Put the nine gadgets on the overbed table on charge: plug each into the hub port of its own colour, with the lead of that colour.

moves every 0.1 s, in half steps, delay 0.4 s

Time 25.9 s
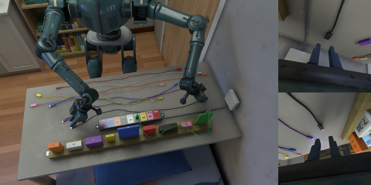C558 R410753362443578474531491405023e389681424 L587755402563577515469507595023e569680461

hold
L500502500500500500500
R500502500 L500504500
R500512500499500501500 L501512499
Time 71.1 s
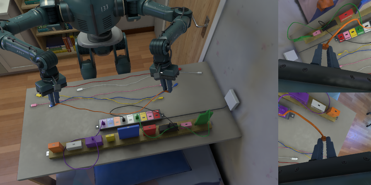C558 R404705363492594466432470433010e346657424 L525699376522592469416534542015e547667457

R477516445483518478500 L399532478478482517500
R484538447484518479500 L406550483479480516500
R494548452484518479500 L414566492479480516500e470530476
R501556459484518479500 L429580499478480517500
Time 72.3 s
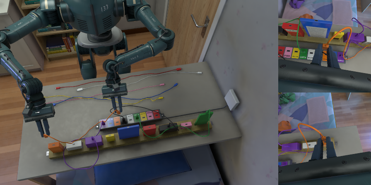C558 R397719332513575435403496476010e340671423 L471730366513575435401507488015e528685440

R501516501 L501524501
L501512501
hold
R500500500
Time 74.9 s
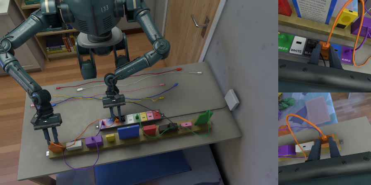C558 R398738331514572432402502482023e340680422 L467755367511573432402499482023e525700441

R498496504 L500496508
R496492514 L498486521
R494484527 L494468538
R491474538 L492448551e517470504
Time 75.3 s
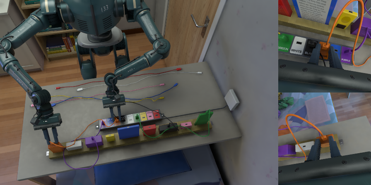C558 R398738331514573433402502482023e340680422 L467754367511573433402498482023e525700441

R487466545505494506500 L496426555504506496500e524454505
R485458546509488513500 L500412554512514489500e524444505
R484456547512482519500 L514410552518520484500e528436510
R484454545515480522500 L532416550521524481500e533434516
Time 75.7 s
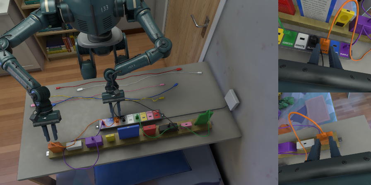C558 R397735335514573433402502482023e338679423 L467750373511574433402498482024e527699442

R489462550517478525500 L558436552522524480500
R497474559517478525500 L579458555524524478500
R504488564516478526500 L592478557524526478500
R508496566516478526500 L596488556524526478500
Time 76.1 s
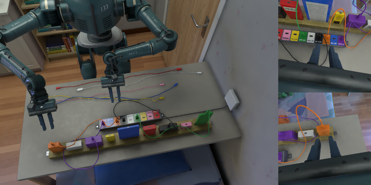C558 R394726346512578439404493472023e332673428 L468731385510578439401508493024e532687443

R511504566517478525500 L598496554524526478500
R514508566517478525500 L598500551524524478500e553484571
R515510564517478525500 L598502551522524480500
R517510563514478525500e517480492 L598506551522524480500
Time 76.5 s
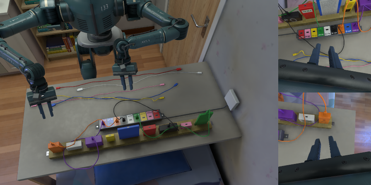C558 R393721359506586450413479455023e330667430 L486723397513586450404523515024e545678453

R517510563514478525500 L600508550524524478500
R517514563517478525500 L598510549522526477500
R517516563517478525500 L598512549521526478500
R518516562517478525500 L598512549522524480500
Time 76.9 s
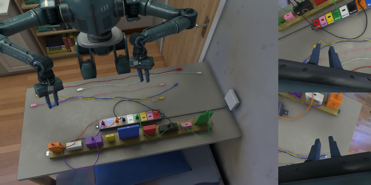C558 R396722373496592461427471438023e332665430 L507723408518591462413532537024e557676469

R518516562516478526500 L598514549524524478500
R518520562514478525500e542486481 L597516547524524478500
R518524562516478523500 L597518547524524478500
R517524560517478525500 L598520549521524478500
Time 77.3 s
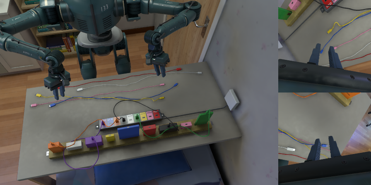C558 R400725387484594470445467423023e337662427 L528725419526593473427537558024e565677486

R517528557517478525500 L598522549521526478500
R517532555516478526500 L595526548524526478500
R516538553514478525500 L593530548524524478500
R516544550516478523500 L591534547522524480500
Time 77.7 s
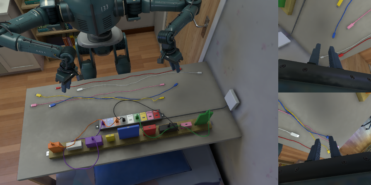C558 R404730400471593477466468412023e346659423 L549729429536592484445535576024e568680500

R513548545517478525500 L590542545522526480500
R512552537517478525500e573528482 L584550542524526478500
R510554529514478525500 L572556537522524477500
R508552520514478525500 L557560530521524478500
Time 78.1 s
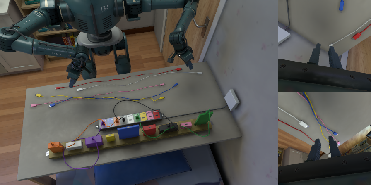C558 R407737412457588482487474404023e359661417 L570735440547588491466528590024e569683514

R504544513516478523500 L537558520522526480500
R503536506516478523500 L519552512522526480500
R501524501513480520500 L507538505518520484500
R501514499509486516500 L501524501513516488500
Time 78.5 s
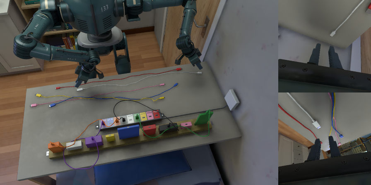C558 R409749420443581483507485401023e375667413 L587746449559580495487516598024e568684523

R500506500505492509500 L499510499507510493500
hold
hold
hold
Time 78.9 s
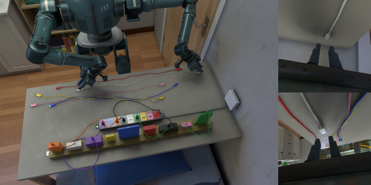C558 R410755421433572482524498403023e385674412 L591756451568573496505501600024e568685521

R500512500 L500512503
R500524500 L498522504499498499500
R500528500 L500526503
R499524499 L500524500
R500516500 L500516500
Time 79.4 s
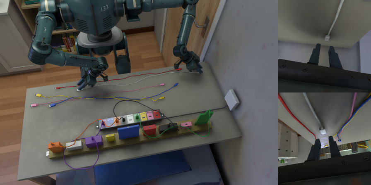C558 R410756421432571482526500404023e387676412 L591757451570571495509499600024e568685520

R500508500 L500508500
R500504500 L500504500
hold
hold
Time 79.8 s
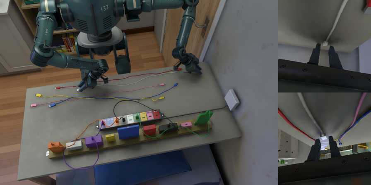C558 R410761421432571482526500403023e388679412 L591762452570571495508499600024e568686518

R500500500500500500477 L500500500500500500477
hold
hold
hold
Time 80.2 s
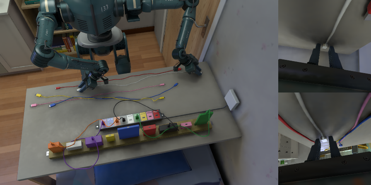C558 R410762421432571482526500404023e389680412 L591763452570571495508499600024e568686517

hold
hold
hold
hold
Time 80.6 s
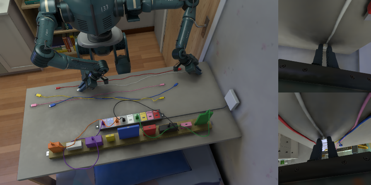C558 R410762421432571482526500404014e389680412 L591763452570571495508499600011e568686517

R501490499 L499494499
R503476497 L497482497499498501500
R506454495496506493500 L496464496494494505500
R510436491491512487500 L496448493488488511500
R515422481488518481500 L494436487484480515500
R518414473485522478500 L492430483479476519500
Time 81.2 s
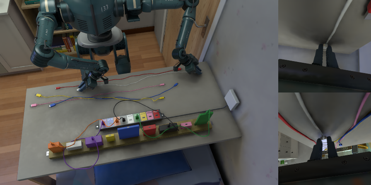C558 R410761421432571482526500404014e388680412 L590762451570571495508499600010e568686517

R520412466486522475500e458434514 L491428478478476520500
R522416459484522474500e469420523 L491428476478476520500
R525422450483522475500e475432523 L490430468476476519500
R528426442484522477500e476456519 L490434463478476520500
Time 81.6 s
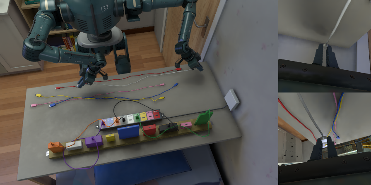C558 R413746418439577483516491402014e383671413 L589750449564577495496509599010e568685521

R530434435486522475500e480472513 L491438457478476520500
R532440431484522474500 L490440453478476520500
R533448427483522475500 L490444450478476520500
R535452422483522475500 L491448446478476520500
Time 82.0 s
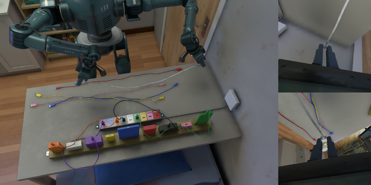C558 R418728408451586482496478403014e375656417 L587735443553584492476524594010e568684522

R536456421483522475500 L490452441478476520500
R539460421483522475500e517494501 L490456439476476519500
R543462423483522475500e525494501 L488460436476474519500
R549462426483522475500e531508496 L485462436476476522500
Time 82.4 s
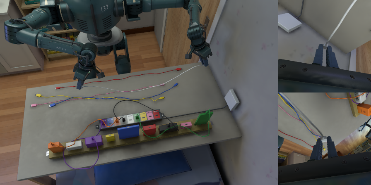C558 R425716393465591479475470408014e372651419 L585722433541590486455533583010e569683515

R556464430483520475500 L479462438476476522500
R563466435483520475500 L473460441476476519500
R575470446483522475500 L466460445476476519500e494484470
R584478459483522475500 L460460450478476520500
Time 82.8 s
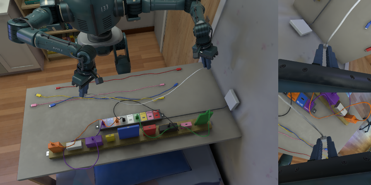C558 R434707376479594473454466418014e376650419 L582712419531592478435538566010e569680505

R593486475481522474500 L454460455478476520500
R597500491481522474500 L451460458476476522500
R595520503483520475500e555512510 L447460462476476522500
R589538511484520474500 L442460466478476520500
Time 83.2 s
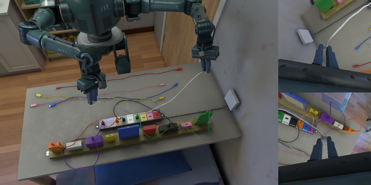C558 R449699363491593465435468431014e386653418 L576704406523591466419537546010e568678497

R574560516484522474500 L439460469478476520500
R557578521484522474500 L438462470478476520500
R541586522483520475500 L438464473478476520500
R530590521483520475500e503526494 L436464477476476522500
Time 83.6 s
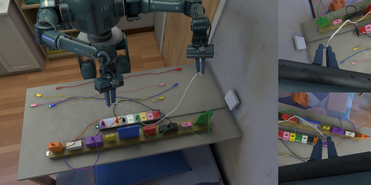C558 R469701361501589454419474447014e400655420 L565695398516588455407529524010e567676491

R523594520484522474500e509532495 L433462480475476520500
R520594519484522474500e516538497 L434464481476478519500
R515590516487518477500e519544497 L439468483481480517500
R511582512490514483500e518544499 L443472484487484515500
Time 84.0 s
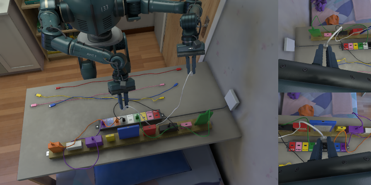C558 R480718365509581442408485464014e404662419 L551687391513581443401517502010e565675487

R507568507493510490500e515538502 L452476489491492508500
R504552504499504496500 L462482494497498503500e488484478
R501534501 L475486496e491486484
R500520500 L486492496e495490491
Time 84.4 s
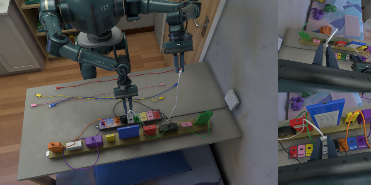C558 R484738369513573433402498479014e407670418 L538680388512573433401502484010e564673484

R500510500 L493498498
hold
hold
hold
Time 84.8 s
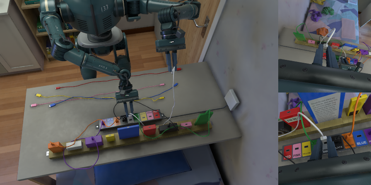C558 R485748370514571431402501482014e410677419 L530676386512572431402500482010e562670479

R500506500
R501512501e497522497
R501520501e493534495
R500526500
R499530501
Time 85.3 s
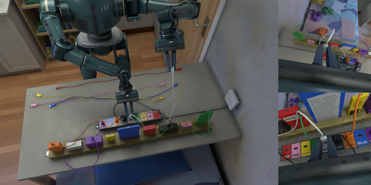C558 R485749370514571431402501482014e410678419 L530676386512572432402500482010e561670478

R500530503503500500500
R498532504
R498538504507500502500
R498542504
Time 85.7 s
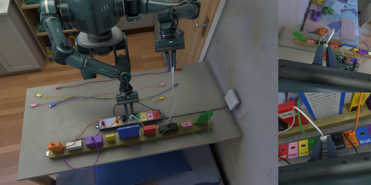C558 R485753370514571431402501482014e410683418 L530676386512572432402500482010e561670478

R500544506 L503504494
hold
hold
R500524503
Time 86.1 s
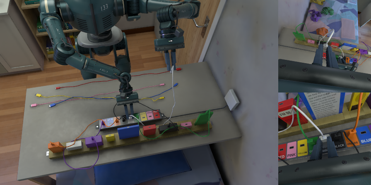C558 R485754370514570430402502482014e410685418 L529675387512572431402500482010e561670479

R500506503513500502510
R500502503510500502509
hold
hold
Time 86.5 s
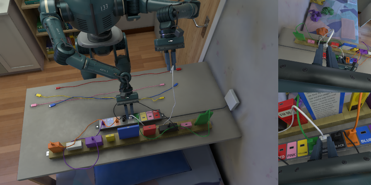C558 R485754370514570430402502482014e410685418 L530675387512572431402500482010e562670479

R500498500
hold
R499498501
R498490513e497484497 L493502498
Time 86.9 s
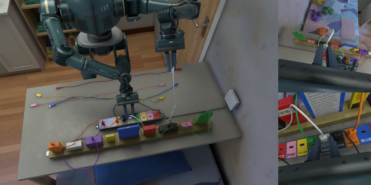C558 R485755370513573433402501482023e410685418 L530676386512572432402500482010e561670479

R494478527e493470498 L483502496
R488452546 L466504496
R482430560 L454504494
R482408557506500500500 L447502492e483486469
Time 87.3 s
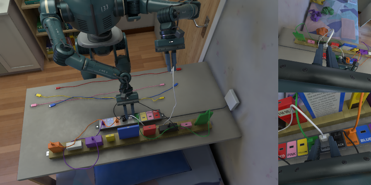C558 R485754371513573433402502482023e410684418 L530676386512572432402500482010e561670479

R478404550513500502500 L445504490e483482472
R468412551520500504500 L448506490e480488469
R453426561524500505500 L448506490e479496468
R440446571524500505500 L448506490e476492468
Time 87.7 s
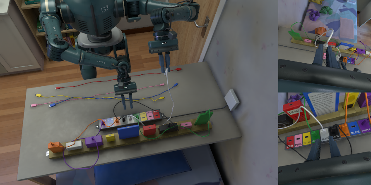C558 R482742381513573433402501482023e406675417 L522676385512572431402500482010e559670475

R433464577524502505500 L447504492
R427478580525502507500 L447504492
R425486581527500506500 L448506490
R424494583525500504500e438490500 L448506490
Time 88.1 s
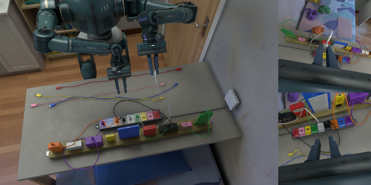C558 R474724394511582445402502482023e397662417 L510677382512572432402500482010e555667468

R424498583524500505500e443490503 L448504490
R431502576525500507500e448498502 L452504492
R442504564525500507500 L461504492
R460504545522500504500 L473502494
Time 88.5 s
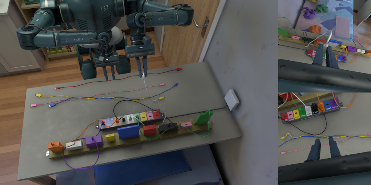C558 R458720411508591460402501482023e383658416 L499678381512572432402500482010e550665461

R475502529517500504500 L483502496
R488500514511502503500
hold
hold
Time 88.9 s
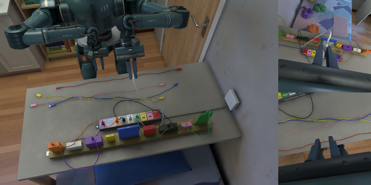C558 R444720426504597476402500482023e372657417 L490679379513572432402500482010e543664455

L499500501
hold
B500498496
B501491484
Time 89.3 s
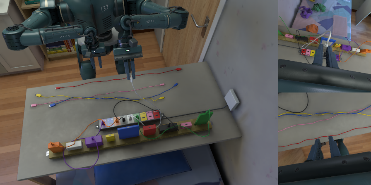C558 R442720428503598483401500483023e369658416 L488679379512572431402500482010e542663454

B501483468
B501477456
B501475454
B501479461
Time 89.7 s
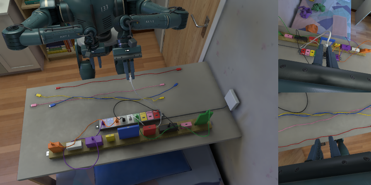C558 R441720428502598483401500484023e368658417 L487679378512572431401500483010e541663453

B501487475
L506500500
hold
hold
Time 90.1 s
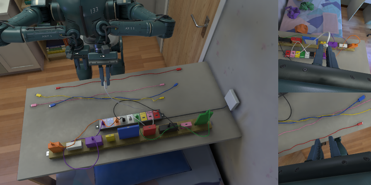C558 R420720426501598482400500496023e349658423 L459679370503572431400500495010e525663439

hold
hold
hold
hold
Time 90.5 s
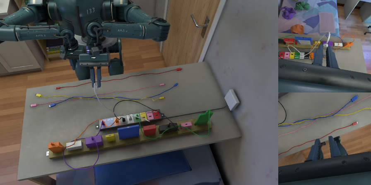C558 R417720426500598482400500499023e342658426 L454679369501572430400500498010e519663434

hold
L489502499
L472506499500498500500
L449514495500496500500
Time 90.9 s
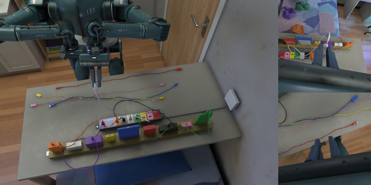C558 R416720426500598482400500499023e342658426 L454679369501572430400500498010e519663434

L428522489500494500500
L413534482
L409546472499496499500
L416558461500496500500e415518469
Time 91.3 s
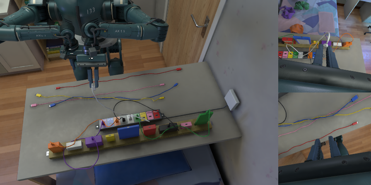C558 R416720426500598482400500499023e342658426 L450680369502572430400500497010e517663433

L426568451499496501500e421522475
L439576445499496501500e432530481
L452580441499496501500
L465584437500496500500
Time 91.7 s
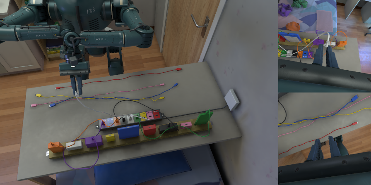C558 R416720426500598482400500499023e342658426 L431689364505572431400501493010e501665425

L475588436499496499500
L489592437497496500500
L500594441499496501500
L508594452500496500500e469544501
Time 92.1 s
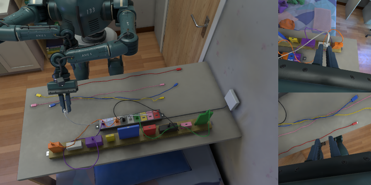C558 R416720426500598482400500499023e342658426 L419705352507572431401500490010e485671421

L509588465500496500500
L507574480500496500500
L505560490500496500500
L502540496499496501500
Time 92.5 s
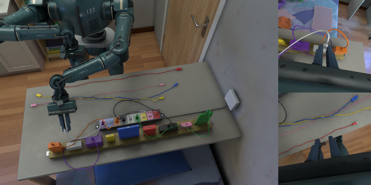C558 R416720426500598482400500499023e342658426 L417725339510572431401500486010e474682420

L500524500500496500500
L501512501
hold
hold
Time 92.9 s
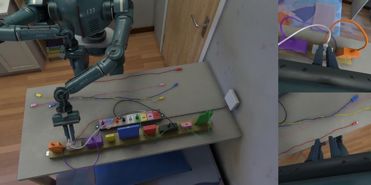C558 R416720426500598482400500499023e342658426 L418740335512572431401500483010e468690421

hold
L499506499
L500512497499500501500
L499520499
L500526500
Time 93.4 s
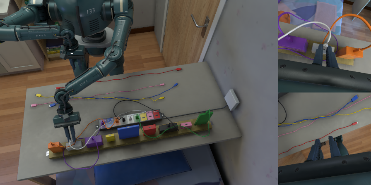C558 R416720426500598482400500499023e342658426 L418742335513572431402501482010e467692421

L500528500
L500528503501500501500
L500534503504500502500
L500536503
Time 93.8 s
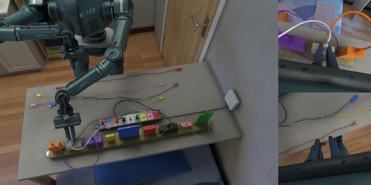C558 R416720426500598482400500499023e342658426 L418745335513571431402500482010e467694421

L500542503507500502500
L500544503
hold
hold
